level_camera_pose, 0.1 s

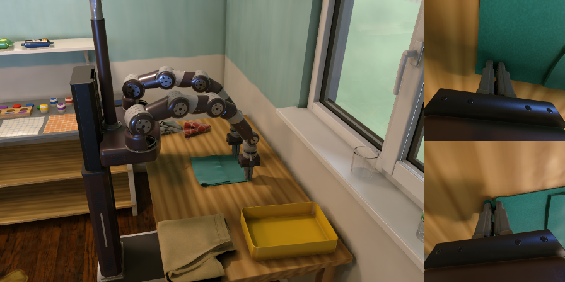R 189 1058 1541, 0 100 1, -97 0 -23, 9. L 140 1058 1752, 1 100 0, -97 1 -23, 9. Base. Camera 1074, 1 49 87, 100 -1 0
R547765635500600501403500477009 L535765688501600500403501477009 B500500500

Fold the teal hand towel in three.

R546765635500600501403500477007 L534766688500600500403500477006
